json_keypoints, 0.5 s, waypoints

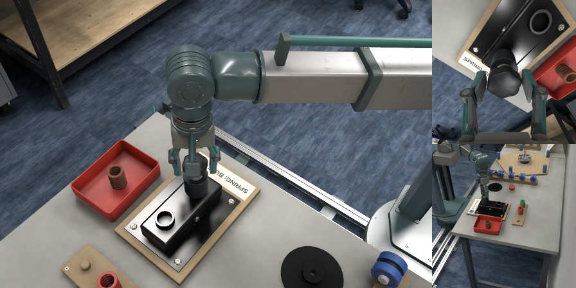R 565 -528 141, 0 0 -100, 67 -74 0, 55. Camera 902 -216 782, -49 -38 -78, -61 79 0
{"arm": {"points": [565.3, -528.1, 260.9, 540.2, -500.7, 140.8, 590.5, -556.1, 141.0]}}

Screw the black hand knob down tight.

{"arm": {"points": [565.1, -528.3, 260.1, 530.7, -542.1, 140.0, 600.2, -514.6, 140.2]}}
